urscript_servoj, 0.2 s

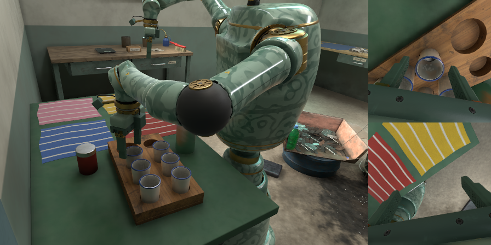R joints -8 122 11 117 -89 81 -173, 405 -388 1062, 5 0 -100, 0 -100 0, 110. L joints 83 46 -87 109 111 -103 70, 450 199 904, -1 -1 -100, -44 -90 1, 72. Torso joints 319. Base. Camera 383 805 1297, -13 -88 -45, -99 11 6
servoj([-0.1408, 2.1248, 0.1904, 2.0380, -1.5583, 1.4087, -3.0120]) # right
rq_move(0) # right
servoj([1.4479, 0.8010, -1.5241, 1.9094, 1.9300, -1.8058, 1.2253]) # left
rq_move(88) # left
set_torso([0.319])
set_base([0.000, 0.000, 0.0000])

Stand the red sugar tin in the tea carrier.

servoj([-0.1423, 2.1251, 0.1911, 2.0367, -1.5578, 1.4084, -3.0128]) # right
servoj([1.4988, 0.7471, -1.4996, 1.8003, 2.0084, -1.8599, 1.1114]) # left
rq_move(81) # left
